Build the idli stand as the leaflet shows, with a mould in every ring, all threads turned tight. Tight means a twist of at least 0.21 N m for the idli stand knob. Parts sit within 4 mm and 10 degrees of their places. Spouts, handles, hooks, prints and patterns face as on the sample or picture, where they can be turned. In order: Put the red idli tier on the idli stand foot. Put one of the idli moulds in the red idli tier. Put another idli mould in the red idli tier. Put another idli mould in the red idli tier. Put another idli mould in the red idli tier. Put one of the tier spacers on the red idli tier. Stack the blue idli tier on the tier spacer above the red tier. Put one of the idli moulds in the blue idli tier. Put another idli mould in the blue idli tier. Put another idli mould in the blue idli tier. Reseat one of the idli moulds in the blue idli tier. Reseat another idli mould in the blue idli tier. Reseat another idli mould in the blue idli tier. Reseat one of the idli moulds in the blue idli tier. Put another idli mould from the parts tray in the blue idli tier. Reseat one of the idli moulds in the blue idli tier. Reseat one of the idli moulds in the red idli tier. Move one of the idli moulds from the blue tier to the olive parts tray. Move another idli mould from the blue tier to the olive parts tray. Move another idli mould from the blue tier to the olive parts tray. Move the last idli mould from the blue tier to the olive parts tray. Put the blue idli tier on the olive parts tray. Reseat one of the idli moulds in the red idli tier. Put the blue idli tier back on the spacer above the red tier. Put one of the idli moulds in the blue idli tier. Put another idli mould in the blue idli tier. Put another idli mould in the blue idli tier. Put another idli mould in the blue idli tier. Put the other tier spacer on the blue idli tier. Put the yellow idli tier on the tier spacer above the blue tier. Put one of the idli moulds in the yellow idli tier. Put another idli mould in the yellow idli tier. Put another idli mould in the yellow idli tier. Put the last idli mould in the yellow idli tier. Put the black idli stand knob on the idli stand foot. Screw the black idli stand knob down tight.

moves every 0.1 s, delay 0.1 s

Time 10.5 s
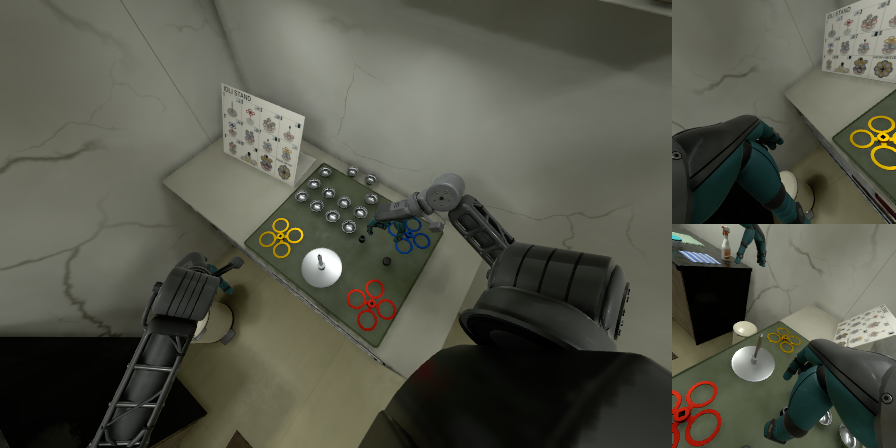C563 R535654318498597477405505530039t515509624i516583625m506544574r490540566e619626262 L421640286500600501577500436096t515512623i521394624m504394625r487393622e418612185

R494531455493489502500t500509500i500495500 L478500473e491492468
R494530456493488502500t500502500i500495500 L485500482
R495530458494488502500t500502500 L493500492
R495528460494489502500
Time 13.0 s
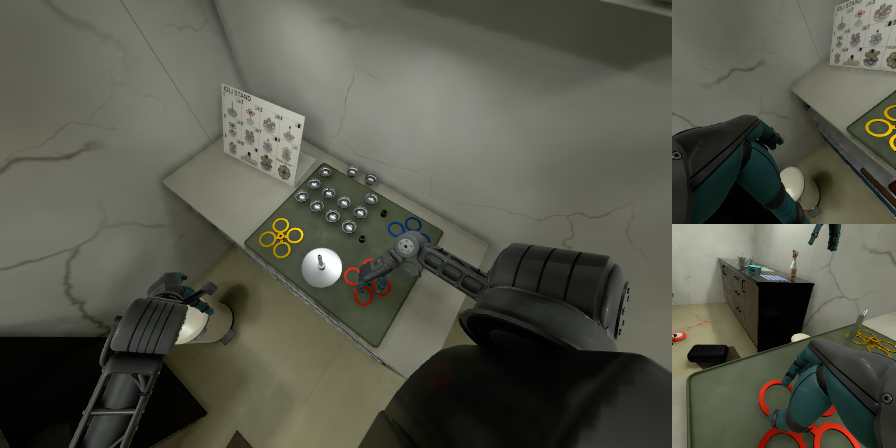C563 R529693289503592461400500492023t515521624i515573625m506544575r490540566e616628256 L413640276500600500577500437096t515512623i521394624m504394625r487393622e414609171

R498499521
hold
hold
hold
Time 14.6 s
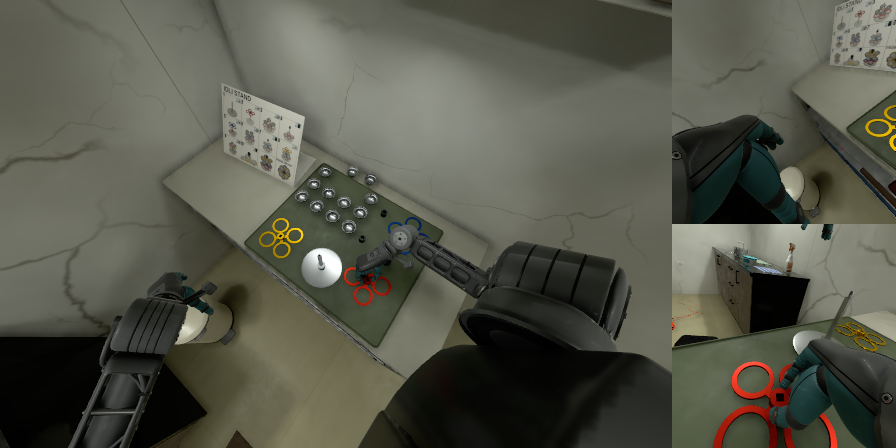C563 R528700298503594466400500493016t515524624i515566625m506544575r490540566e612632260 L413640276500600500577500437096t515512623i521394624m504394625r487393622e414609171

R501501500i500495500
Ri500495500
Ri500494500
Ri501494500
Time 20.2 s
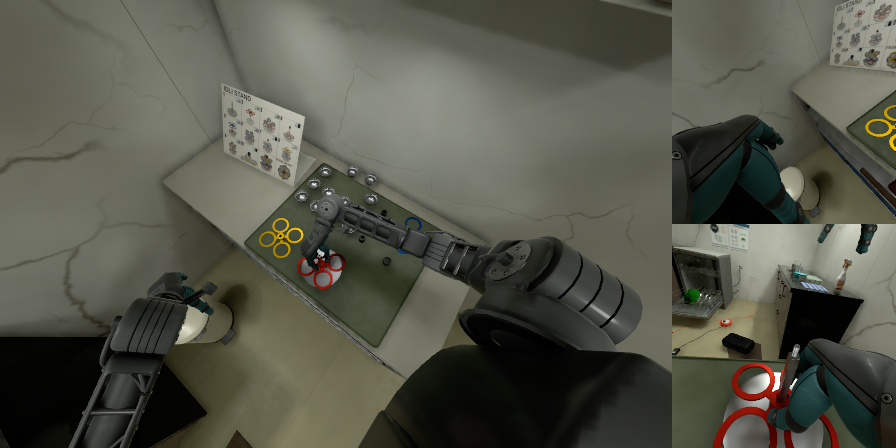C563 R486692311520593469415501447019t516520624i516564626m506545562r490543556e573640300 L413640276500600500577500437096t515512623i521394624m504394625r487393622e414609171

Rt499502500i499508500m500499508r500499505
R499497501t499503500m500499507r500499506
R499491503r500499505
R500488507500502500500m500500502
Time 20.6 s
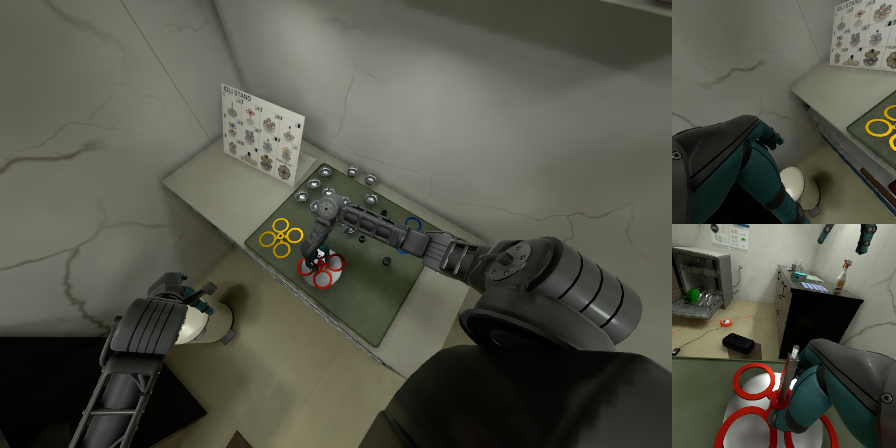C563 R486691311520593469415501447023t515521624i515573625m506543572r490540563e573640300 L413640276500600500577500437096t515512623i521394624m504394625r487393622e414609171

R503489512500503500500m500500501r500500502
R508493517500505500500t500488500i500511500
R513495522500508500500t500486500i500513500
R519497527500511500500
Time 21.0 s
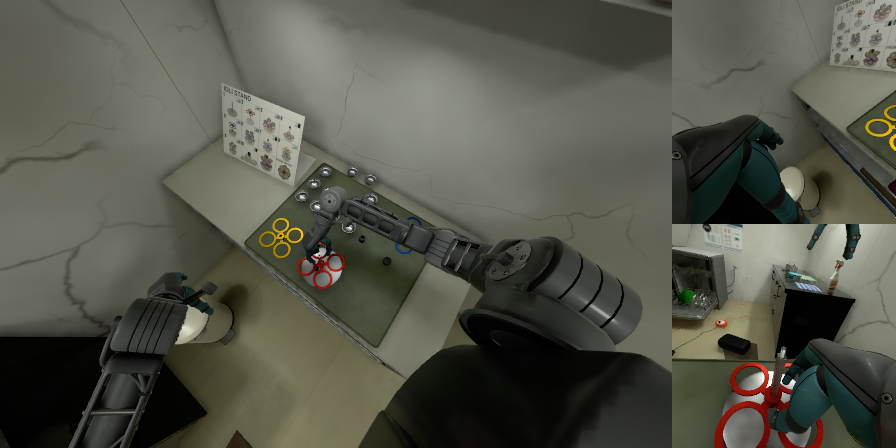C563 R488688316519593468413501451031t515516624i515579626m506543574r490540566e574639301 L413640276500600500577500437096t515512623i521394624m504394625r487393622e414609171

R524499532501514500500
R526500535501517500500
R527502536501518500500
R527502536501518501500e518498494
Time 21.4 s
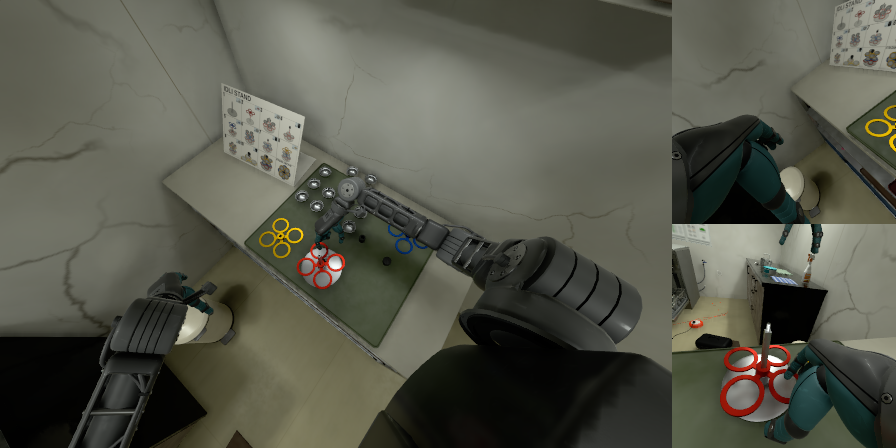C563 R496687329512593466405501470043t515507624i515586625m506543574r490540566e582637302 L413640276500600501577500437096t515512623i521394624m504394625r487393622e414609171

R528503537501518501500
R527504535501517500500
R526505533501515500500
R521506528501511500500
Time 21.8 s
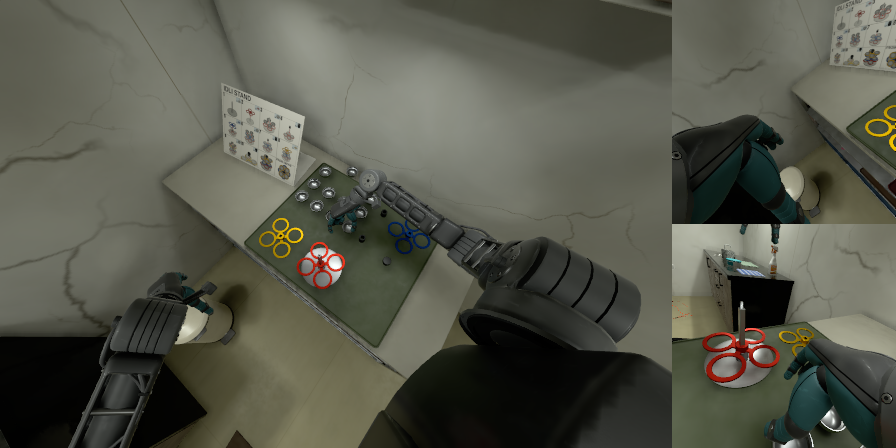C563 R507688343503594465400500494043t515507624i515586625m506543574r490540566e589636300 L413640276500600501577500437096t515512623i521394624m504394625r487393622e414609171

R515508520501508500500
R508507512500505500500
R504504505
hold
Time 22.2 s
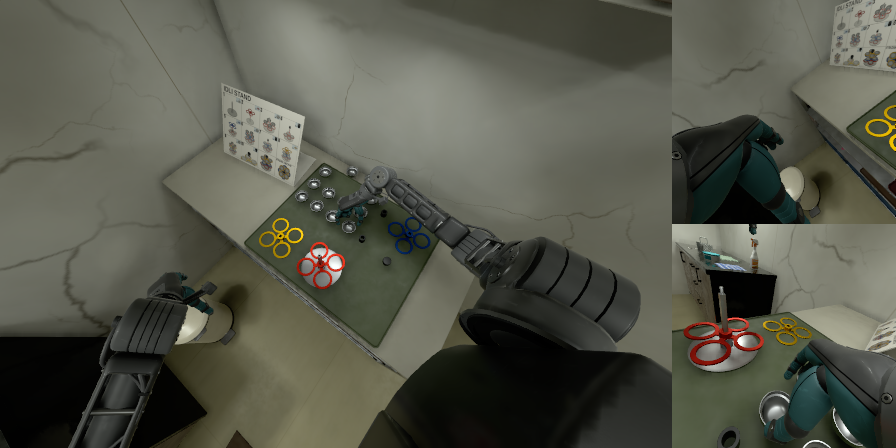C563 R512691351499594465400500504043t515507624i515586625m506543574r490540566e591635300 L413640276500600500577500437096t515512623i521394624m504394625r487393622e414609171

hold
hold
R500507500500500501500
R500513501500500502500
R500516500
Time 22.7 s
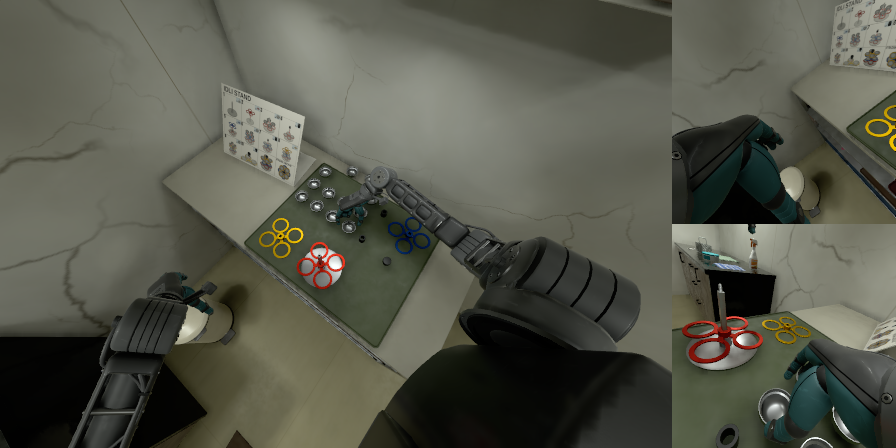C563 R513693351498594466400499504043t515507624i515586625m506543574r490540566e591635300 L413640276500600501577500437096t515512623i521394624m504394625r487393622e414609171

R500514500t500506500i500496500
R500510500
R500506501t500506500i500495500
Rt500504500i500495500
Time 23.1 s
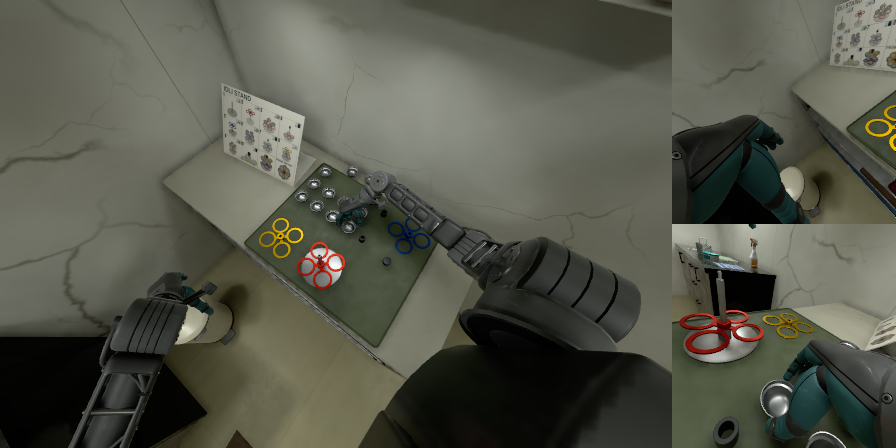C563 R512697351497594465400498504036t515512624i515583625m506543574r490540566e589636299 L413640276500600500577500437096t515512623i521394624m504394625r487393622e414609171

R500501500t500503500i500495500
Rt500499500i500499500
Rt501505500i501494500r500500499
R500495500t501512499i502488499m500500497r500500497
R500489499t501516498i502485498
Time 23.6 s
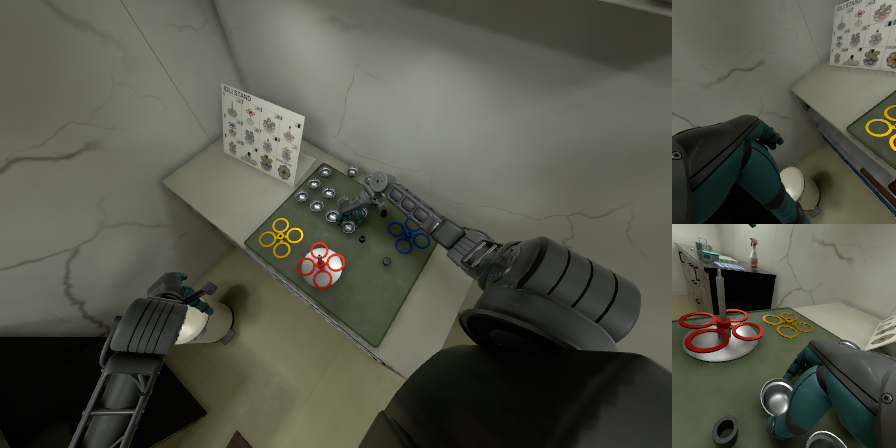C563 R512698351497594466400498504034t515513624i515580626m506543574r490540566e589636299 L413640276500600500577500437096t515512623i521394624m504394625r487393622e414609171

R499486496500502500500m500500497r500500497
R497486490500503500500t501518497i501484497m500500497r500500497
R495488482500505500500m500500497
R492488474500507500500m500500497r500500497
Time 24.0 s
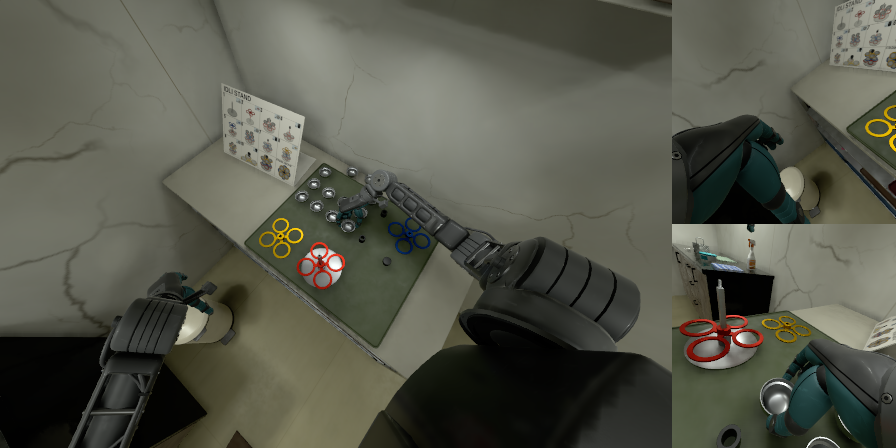C563 R512693349496594466400498507031t515515624i516579625m506543570r490540562e592636297 L413640276500600501577500437096t515512623i521394624m504394625r487393622e414609171

R489488466500510500500t500516498m500500497
R487488459500513500500i501483498m500500497r500501497
R485488453500515500500e513507455
R484489451500515500500m500501498r500501498e509507451
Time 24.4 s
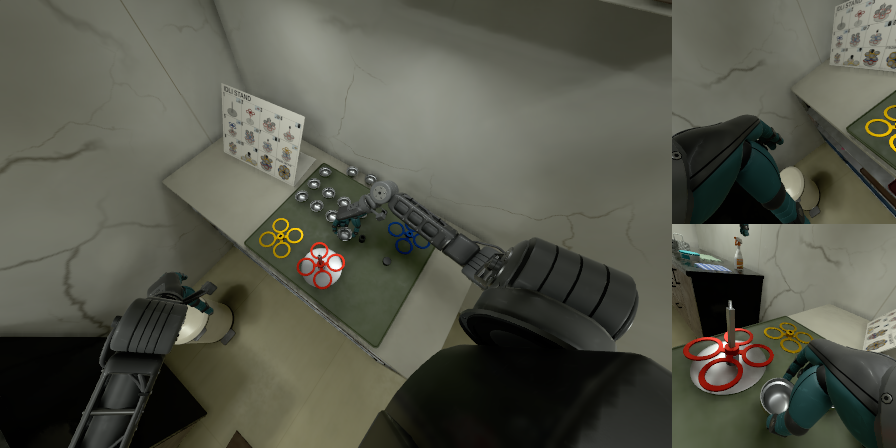C563 R508688337492594467402499519031t515515624i515579625m506543566r490541559e598637287 L413640276500600500577500437096t515512623i521394624m504394625r487393622e414609171

R485491454500514501500
R487494460500511501500m500501498r500501499
R491499470499508500500
R493502480499505500500
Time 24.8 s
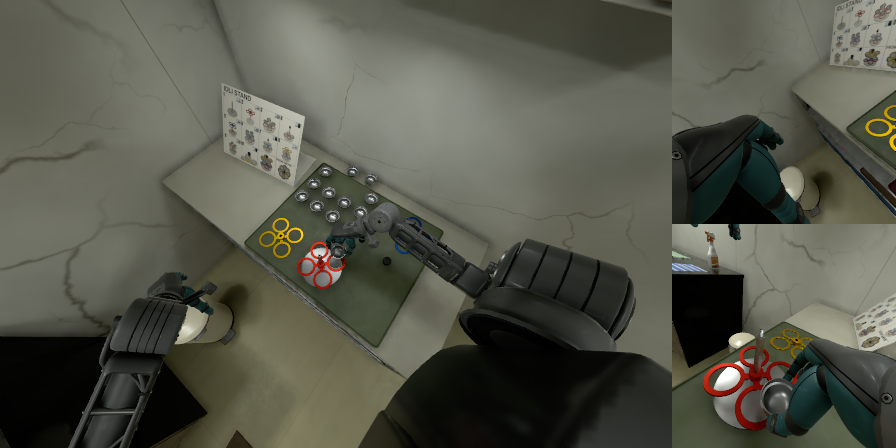C563 R502685319485594469408498538032t515515624i514579625m506544564r490542557e600639268 L413640276500600500577500437096t515512623i521394624m504394625r487393622e414609171

R496502491r500501499
hold
hold
hold
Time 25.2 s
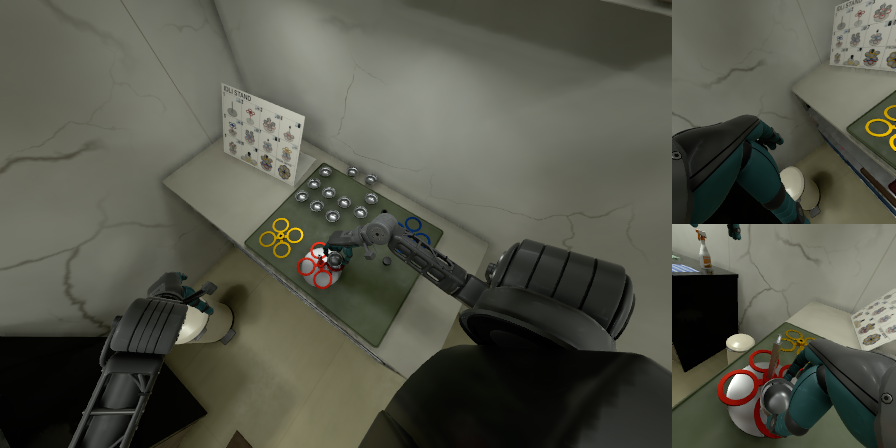C563 R500685313484594469409498542032t515515624i514579625m506544563r490543556e600640263 L413640276500600500577500437096t515512623i521394624m504394625r487393622e414609171

hold
R501509499
R502516499
R502519499
R501515500t501513498i502488498
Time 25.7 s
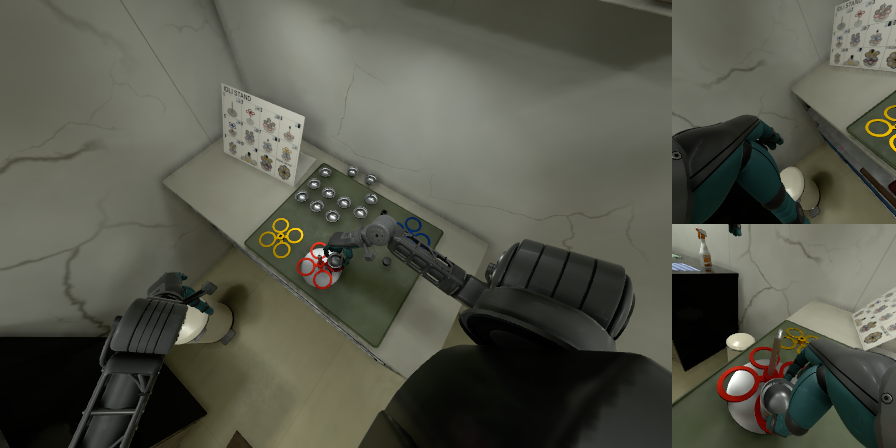C563 R500688313484594469409498542032t515515624i514579625m506544563r490543556e600640263 L413640276500600500577500437096t515512623i521394624m504394625r487393622e414609171

R500509500t500504500i500496500
R500504500t500499500i500501500
Rt500497500i500503500
Rt500495500i500505500
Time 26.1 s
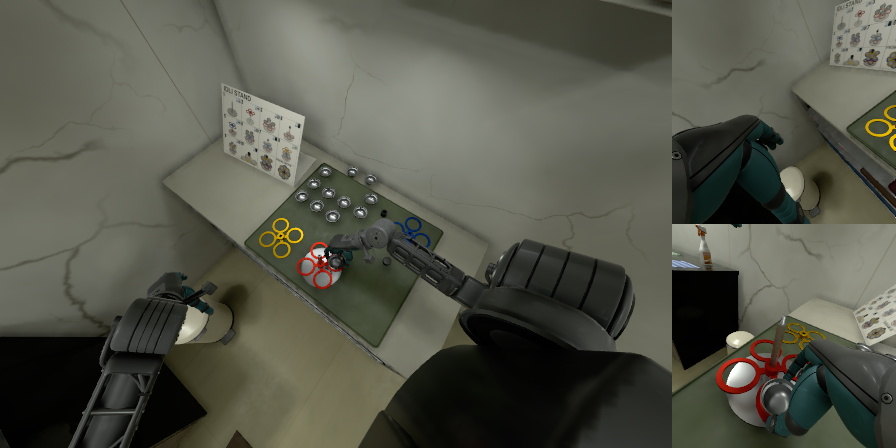C563 R500692313484594469409498542034t515514624i514580626m506544563r490543556e600640263 L413640276500600500577500437096t515512623i521394624m504394625r487393622e414609171

Rt500495500i500505500m500499505r500498504
Ri500503500m500500506r500499505
Rt500499500m500500506r500499506
R500497501t500499500i500501500m500500506r500499506
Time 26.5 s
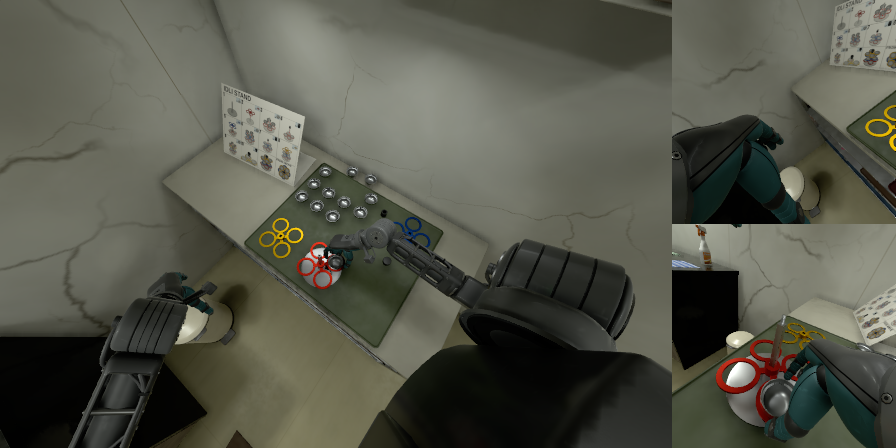C563 R501692313484594469409498542041t515508624i514585626m506544567r490542559e600640263 L413640276500600500577500437096t515512623i521394624m504394625r487393622e414609171

R501491504501500500500m500499505
R501488509502499499500m500500504r500499503
R501489515502499499500
R499492523503498498500r500500501
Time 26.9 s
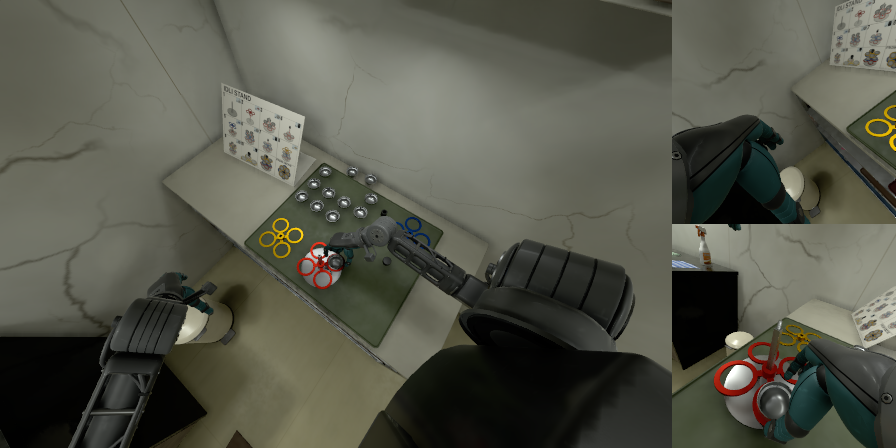C563 R501690315484594470409498542042t515507624i514586626m506543573r490540565e600640264 L413640276500600500577500437096t515512623i521394624m504394625r487393622e414609171

R497494532505497498500
R495496541508495497500e487503531
R494498549510494496500
R493500553512493495500
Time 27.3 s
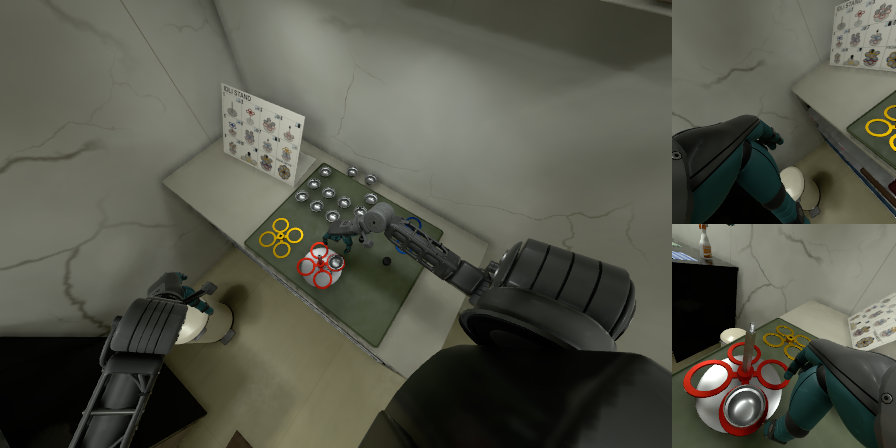C563 R500687327488596476407498538043t515507624i514586626m506544574r490540566e597640274 L413640276500600501577500437096t515512623i521394624m504394625r487393622e414609171

R493501556513493495500
R493503554512493495500
R493504549510494496500
R495506540508496497500
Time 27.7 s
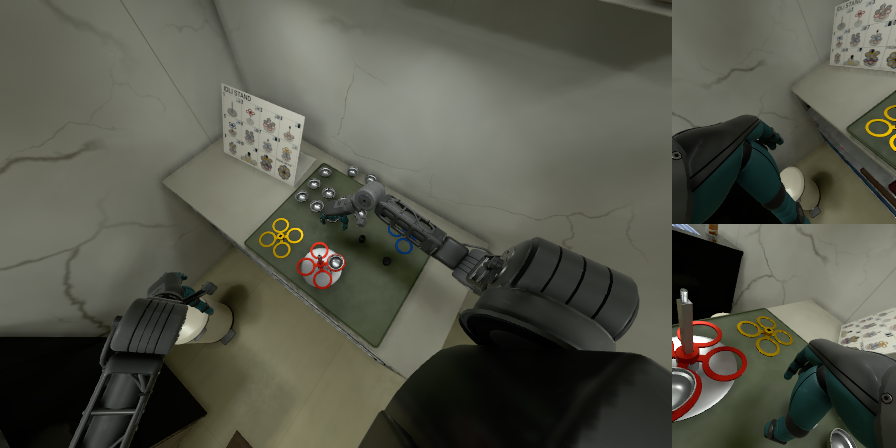C563 R497688349497600491404499528043t515507624i514586626m506544574r490541566e590639290 L413640276500600501577500437096t515512623i521394624m504394625r487393622e414609171

R497507529506497498500
R498507517
hold
hold
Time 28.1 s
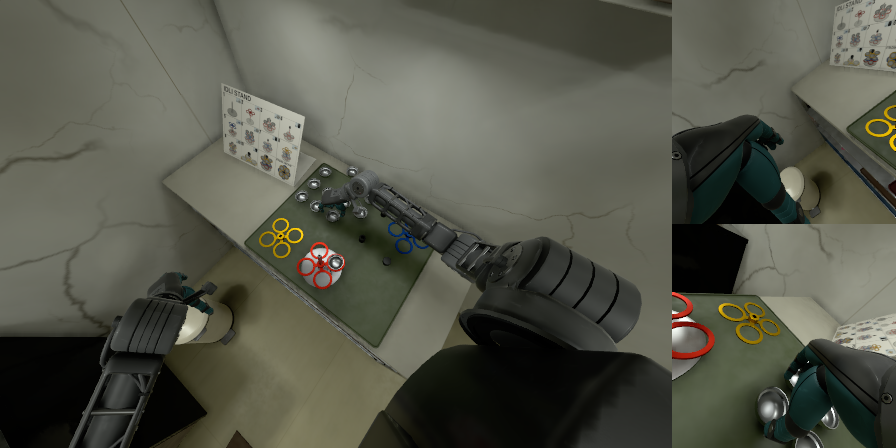C563 R496691362500600499403500523043t515507624i514586626m506544574r490541566e585638298 L413640276500600500577500437096t515512623i521394624m504394625r487393622e414609171

hold
hold
hold
R501508500501500501500
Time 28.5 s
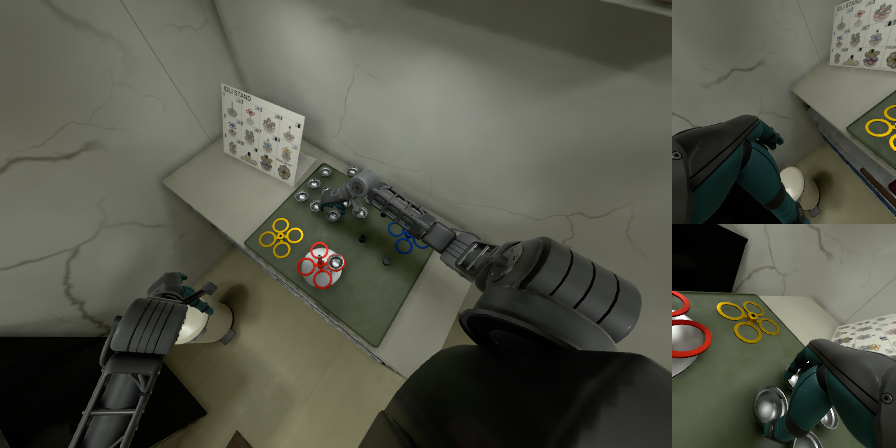C563 R496691363500600500403500524043t515507624i514586626m506544574r490541566e585638298 L413640276500600500577500437096t515512623i521394624m504394625r487393622e414609171

R501515501
R502518500500500501500
R500514500t500504500i500496500
R500510500
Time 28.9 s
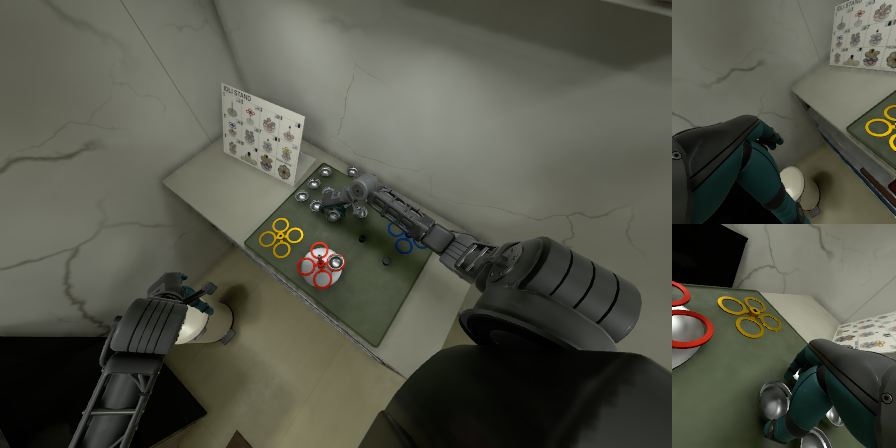C563 R496696363499600500403499524043t515507624i514586626m506544574r490541566e584638298 L413640276500600500577500437096t515512623i521394624m504394625r487393622e414609171

R500506500t500504500
R500503501t500504500i500495500
hold
Rt500503500i500495500
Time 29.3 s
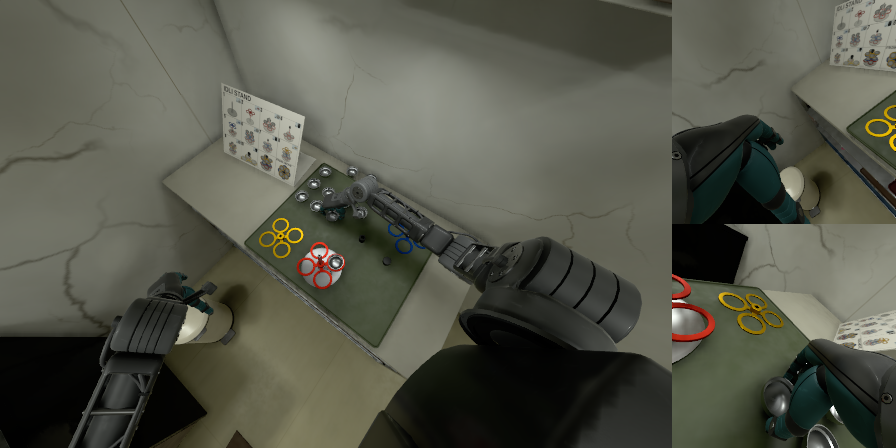C563 R496698363499600500403499524035t515512624i514580626m506544574r490541566e584639297 L413640276500600500577500437096t515512623i521394624m504394625r487393622e414609171

R500499500t501501500i501497500
R500493500t500507499i501492499m500500499r500500499
R500488499t501514498i502486498m500500497r500500497
R498484496500498500500t501516498i502485498
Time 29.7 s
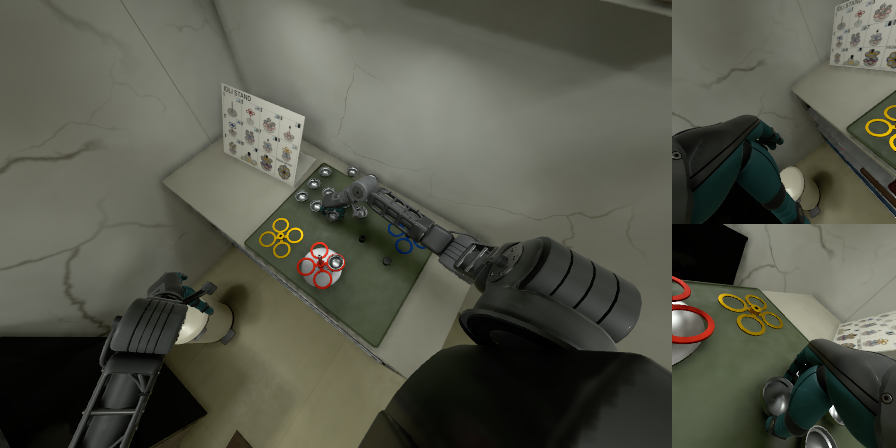C563 R496697363498600500403498524033t515513624i515578625m506544574r490541565e584638297 L413640276500600500577500437096t515512623i521394624m504394625r487393622e414609171

R495484492500495500500t501517498i502483497m500500497r500500497
R490484487500492500500t501517498i501483497m500500497r500500497e499500501
R486485482500490500500m500500497
R481488476500487500500m500500497r500500497
